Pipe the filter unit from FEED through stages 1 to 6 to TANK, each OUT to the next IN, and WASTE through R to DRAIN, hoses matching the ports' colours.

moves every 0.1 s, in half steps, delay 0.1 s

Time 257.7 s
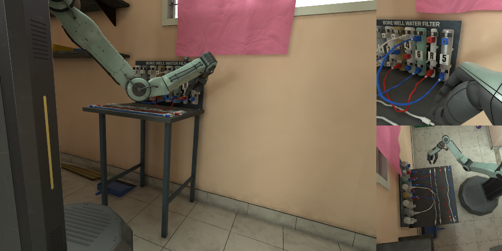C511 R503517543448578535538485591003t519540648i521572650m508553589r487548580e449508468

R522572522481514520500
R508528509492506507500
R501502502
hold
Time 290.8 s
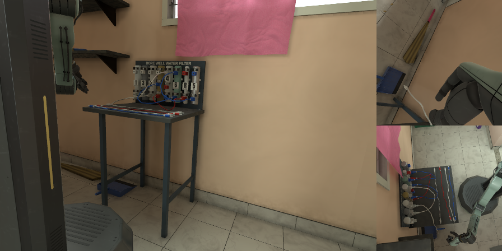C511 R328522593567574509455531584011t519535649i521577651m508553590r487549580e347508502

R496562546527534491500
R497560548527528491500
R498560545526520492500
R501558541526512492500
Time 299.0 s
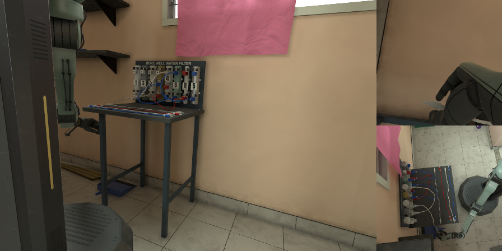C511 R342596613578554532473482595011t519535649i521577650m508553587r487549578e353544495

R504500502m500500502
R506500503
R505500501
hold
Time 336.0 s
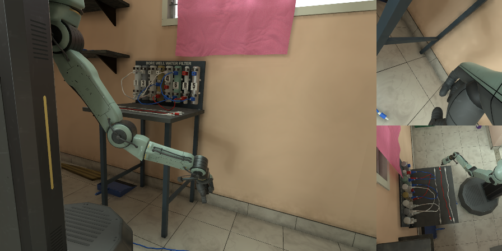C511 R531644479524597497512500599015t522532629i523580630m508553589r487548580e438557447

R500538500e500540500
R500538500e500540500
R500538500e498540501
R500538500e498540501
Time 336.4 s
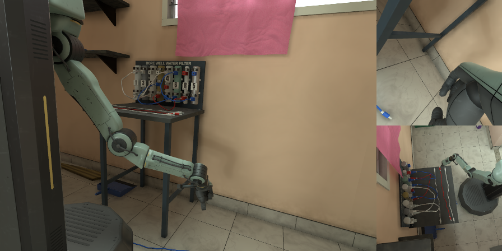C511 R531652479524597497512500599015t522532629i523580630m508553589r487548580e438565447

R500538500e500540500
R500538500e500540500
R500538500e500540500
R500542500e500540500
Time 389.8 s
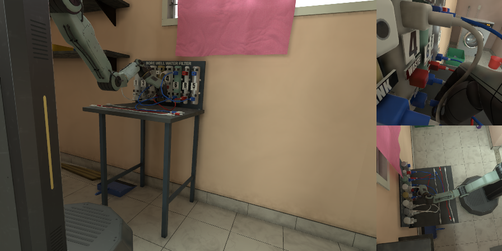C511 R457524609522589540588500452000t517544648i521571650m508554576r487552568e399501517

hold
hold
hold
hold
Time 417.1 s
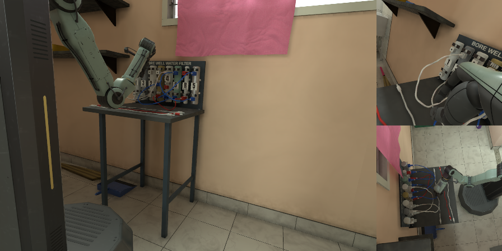C511 R411503567465592516488479597002t519541648i521572650m507552589r486548580e406524481

R397568502481526520500
R397568502482524517500
R397568502486524515500
R394570501487524514500
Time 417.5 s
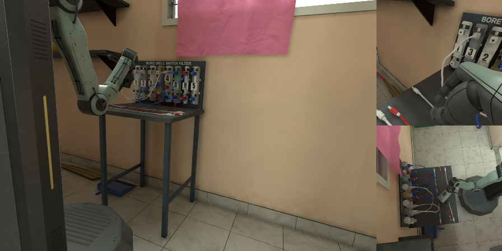C511 R387518567454588512509492599002t519541648i521572650m507552589r486548580e392530469

R398568499488522511500
R433546499492514507500
R475516501498506504500
hold
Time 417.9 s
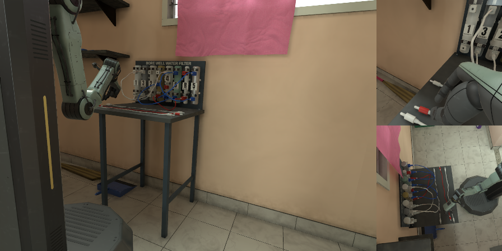C511 R369529567450586511523500597002t519541648i521572650m507552589r486548580e386532461

hold
R497522502
R492542502500502500500t500503500i500497500
R494546501t501506498i501493498m500500499r500500499
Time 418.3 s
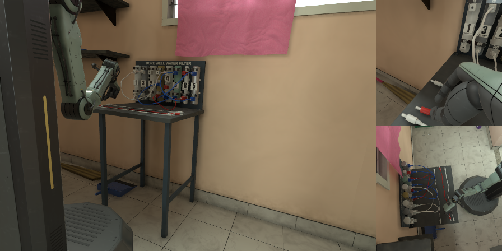C511 R369533568450586512523501597002t519541648i521572650m507552589r486548580e386532458

R497536502t500500501i500499500m501500500r501500500
R492522502t500499500i500499500
R484508505500502500500t501510497i502490497m500500498r500500498
R477502509500508500500t503524491i505476490m500500496r500500496
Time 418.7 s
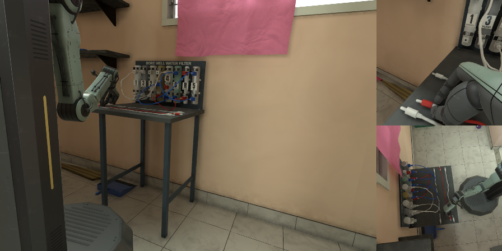C511 R367539568449585512524501597000t520543648i522568650m508552589r487548580e385532456

R473500513502512499500t503524490i504477489
R464502518500518500500t501514495i498488495m500500496r500500496
R456504523500526500500t502505499i493497499m500500496r500500497
R452508525499528498500t504500501i496499500m500500496r500500497
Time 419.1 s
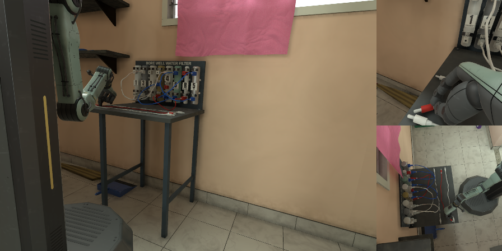C511 R361538572451585518535500594000t515553645i526560647m508553584r487549574e384532456

R451508523499526498500t506497502i498501501r500501498
R458508519500520500500
R470508515500516500500
R479510512498512501500t506499501
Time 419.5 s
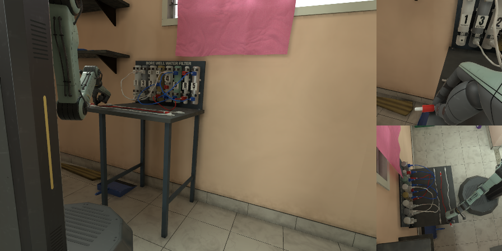C511 R352539577456586526551500586000t514551646i523562649m508553581r487549572e381532460

R486508508m500501499r499501499
R493508504500502500500t506498502i499500500
Rt506492503i498507501m500500507r500499507
Rt507490503m500500507r500499507
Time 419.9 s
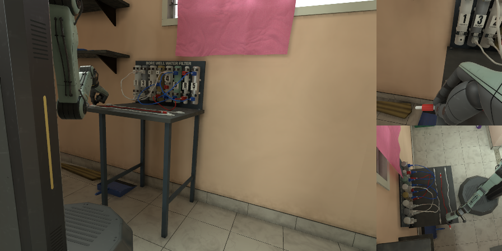C511 R350539578457586528555500584000t514551646i523562649m508553580r486550571e380532461

Rt508489503m500500507r500499506
Rt502496501r500499503
Rt499501500
Rm500500501r500500501
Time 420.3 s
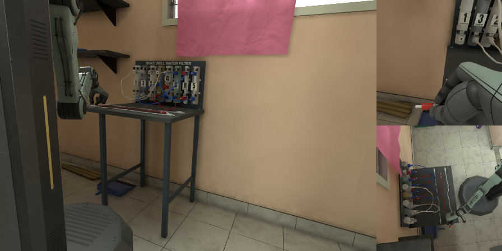C511 R350540579457586528554500584001t521541649i522569650m508553588r486548579e380532461

Rt499498500i500504500
Rt499494500i499507500
R498498501499496498500t499493500i499507500
R491500505498488497500
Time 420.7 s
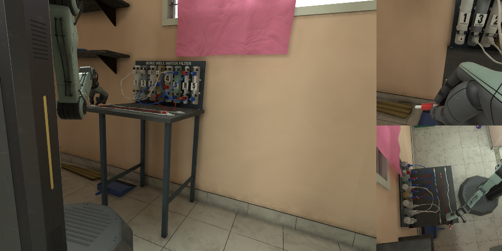C511 R350540579457586528554500584005t519539649i521574650m508553589r486548580e380532461

R484502509497480495500t500498500
R481502511498476492500
R484502509498476492500
R491508505496476493500
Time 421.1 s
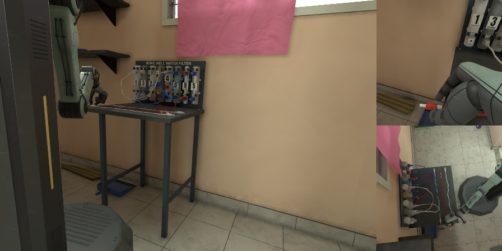C511 R346540580457588519541499591010t519536649i521576650m508553589r486548580e380531465

R497510502497480495500
R500508500
R500502500500498500500
R500500500
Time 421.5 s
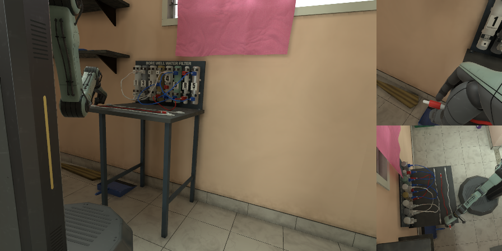C511 R346542580458590513530500595010t519536649i521576650m508553589r486548580e380530467

hold
Rt500503500i500499500
Rt500506500i500496500
hold
Rt500505500i500496500
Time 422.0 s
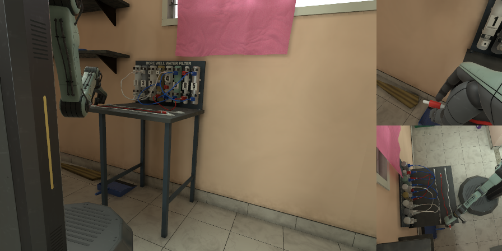C511 R346542580458590513530500595005t519540649i521574650m508553589r486548580e380530467

Rt500505500i500496500
Rt500501500i500499500
Rt501507498i501493498m500499499r500500498
Rt502514495i503486495m500500496r500500496
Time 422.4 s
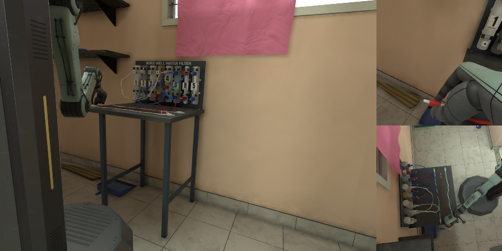C511 R346542580458590513530500595002t519542649i521572650m508553589r486548580e380530467

Rt502519493i503482493
Rm500500496r500500496
Rt502518494i503482494m500500496r500500497
Rm500500496r500500497
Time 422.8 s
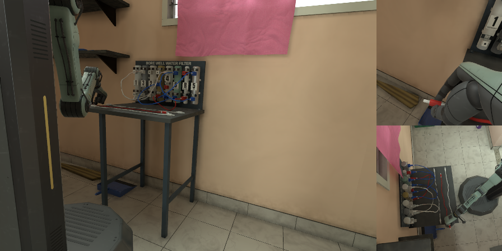C511 R346542580458590513530500595000t519544648i521571650m508553585r486549575e380530467

Rm500500496r500501497
hold
R500498500t503518494i502482493m500500496r500501497
R500486500
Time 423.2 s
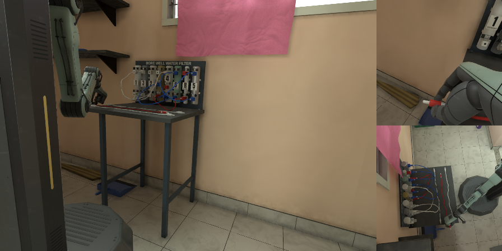C511 R346542580458590513530500595000t519544648i523570650m508553580r486550571e380530467

R503470498m500500497r500501497
R521452492499508498500
R541440483498518497500
R573446470498532497500t504518494m500501499r500501499
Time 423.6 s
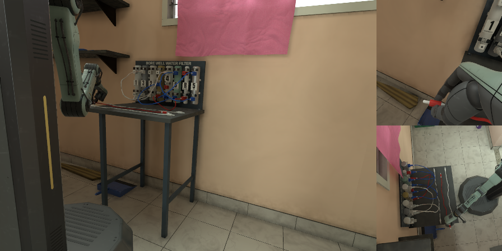C511 R349534579460590515534500594000t519544648i522570650m508553577r486551568e380530469

R601462458500544496500
R612470454500550496500
R615470455500552496500
R616470456501554497500
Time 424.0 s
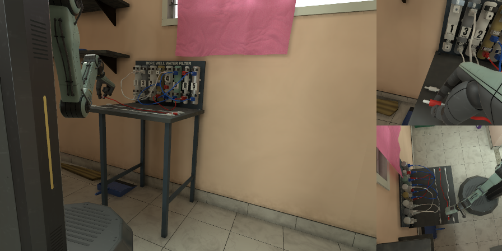C511 R370525571469591527563499578000t519544648i522570650m508554576r486551567e382531464

R615472459502558499500
R615470464504560500500
R615466468506560499500
R613464472509560499500
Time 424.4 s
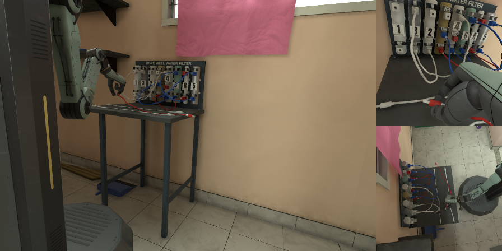C511 R396518563483590541589497545000t519544648i522570650m508554576r486551567e384531463

R612464477509560499500
R610466483511560498500
R610464487512562497500
R608466495512560497500
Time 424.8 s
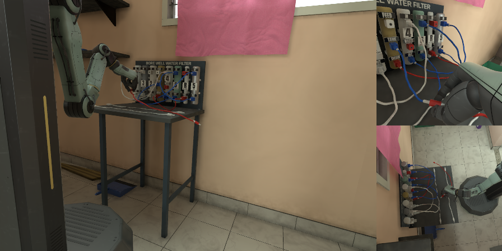C511 R421510558503586551600496502000t519544648i522570650m508554576r486551567e386530470

R605468506512556497500
R591476530509544499500
R574486557504530500500
R557494575498516501500
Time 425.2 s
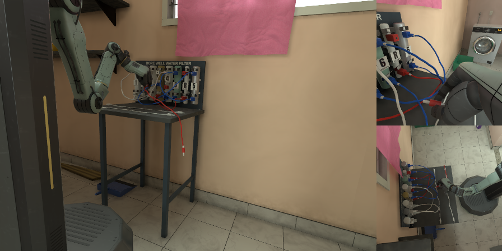C511 R443504562521582553594498466000t519544648i522570650m508554576r486551567e391524485

R543500583498508504500t505518494
R535502584498504504500
R529502583499504503500
R520504579499502503500t502519493
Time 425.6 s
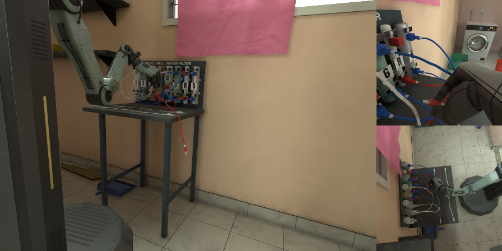C511 R452504580523583550592499460000t519544648i522570650m508554576r486551567e396516499

R511506575
R505506569
R503504565
R503504558
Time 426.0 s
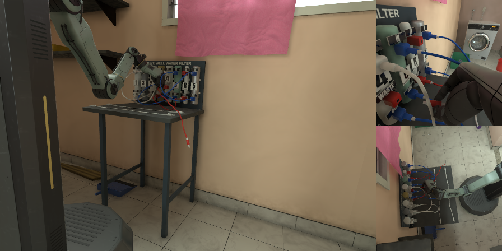C511 R455506595522584550591500460000t517544648i522570650m508554576r486551567e398509509

R505502548
R504500528
hold
hold
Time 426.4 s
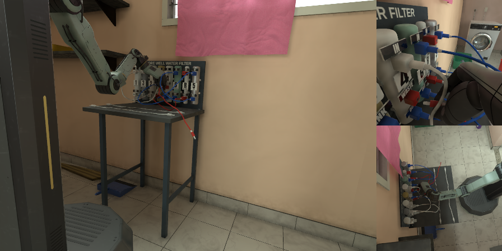C511 R455506604522584550592500460000t517544648i522570650m508554576r486551567e398506512

R500500500
hold
hold
hold
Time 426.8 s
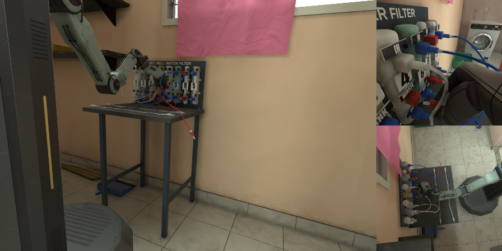C511 R455506604522584550592500460000t517544648i522570650m508554576r486551567e398506512

hold
R498500504498514501500
R496500509495526503500
R496498514494532501500
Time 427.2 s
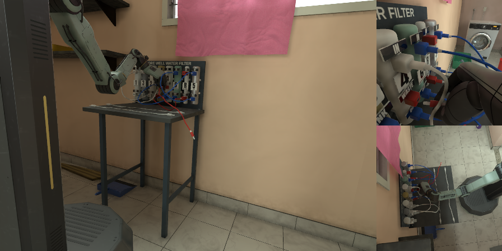C511 R455506604525584548589500454000t517544648i522570650m508554576r486551567e398503516

R497498511494530501500
R499498505497518502500
hold
hold
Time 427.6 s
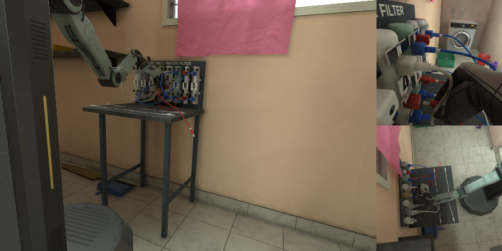C511 R455506605531586540579500439000t517545648i522570650m508554576r486551567e397497522

hold
hold
hold
R499500503500502500500
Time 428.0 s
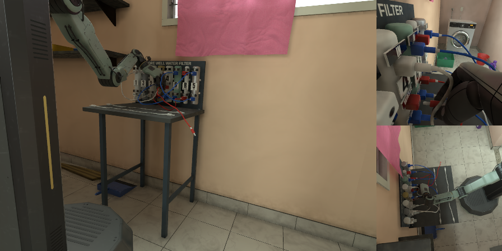C511 R455506605531586540580500439000t517545648i522570650m508554576r486551567e397497522

R500500504502504499500
R500500504
R502500503500502500500
R504500507
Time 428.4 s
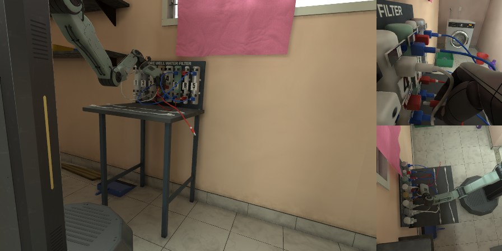C511 R455506606532586541579500438000t517545648i522570650m508554576r486551567e397496522

R505500509
R503500510
R503498510
hold
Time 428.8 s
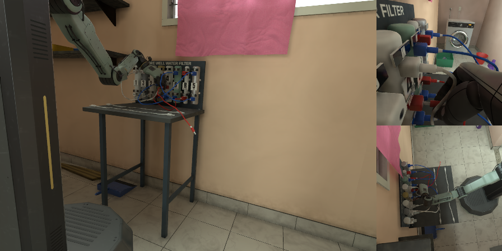C511 R456506608532586540578500438000t517545648i522570650m508554576r486551567e398494524

hold
hold
hold
hold
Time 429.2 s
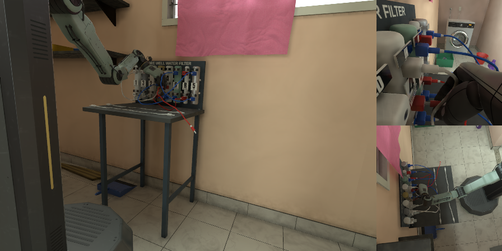C511 R456506608532586540578500438000t516545648i522570650m508554576r486551567e398494524

R500502504
R502502508
R502500511
R503502512
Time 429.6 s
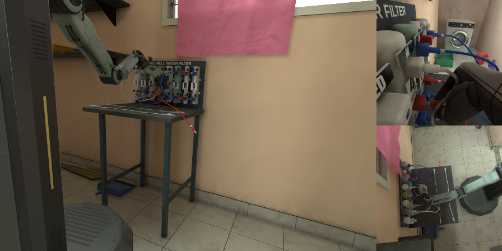C511 R457506609532586540578500438000t515545647i522571650m508554576r486551567e398493524

R504504514
R504502514
R503502512
hold
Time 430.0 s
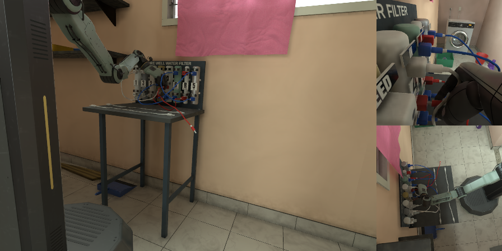C511 R457506610532586540578500438000t515547647i522572650m508554576r486551567e398492525

hold
hold
hold
hold
Rt507515495i503481493
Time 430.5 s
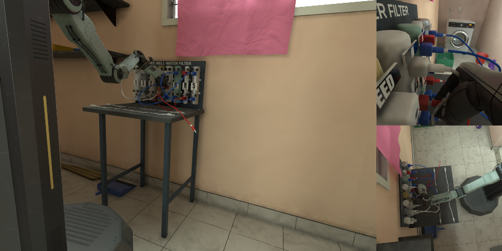C511 R457506610532586540578500438000t515546647i522572650m508554576r486551567e398492525

Rt506507498i501489496m500500502r500499504
R499500503t505496501i500498499m500498509r500497509
Rt505491502i499503500m500499508r500499509
R498502501t505491501i499503500r500499507
R499502498500498500500t503492501i499503500m500500503r500499504
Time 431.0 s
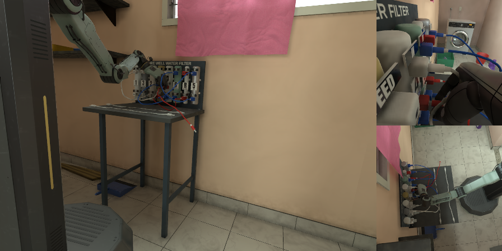C511 R457506610532586541578500438005t519540648i521575650m508553584r486549577e398492525

R497500490500490500500t502494501
R498498485502482499500i500499500m499500503
R498500480503478498500i500499500m499500503
R498500480503478498500
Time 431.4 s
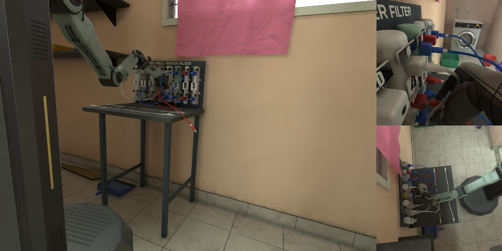C511 R456506608528585545585500447011t521534649i521575650m508552587r486548579e398499520

R499498482502478499500t500500499m500500502
R500498484502480499500t500501499
R500498488502488499500t500502499m500500501
Rt500502500
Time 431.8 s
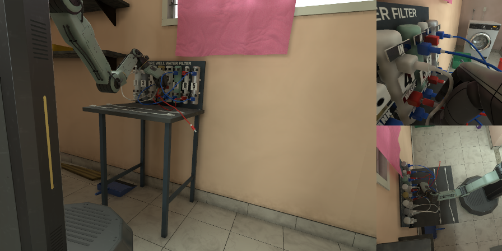C511 R456506605522584550592500460010t520535648i521575650m508552589r486548579e399505513

Rt500502500
hold
R500500500t500501500i500498500
R500502500t500504500i501495500
R500504500
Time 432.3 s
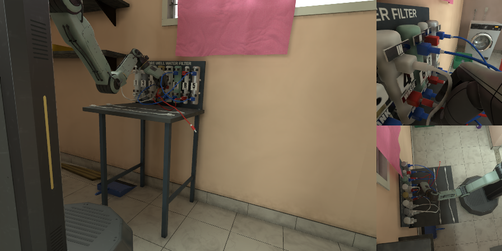C511 R456506605522584550592500460007t519537648i521574650m508552589r486548579e399505513

Rt500504500i501495500
Rt500504500i500495500
R501500502t500504500i500495500
Rt500504500i500495500
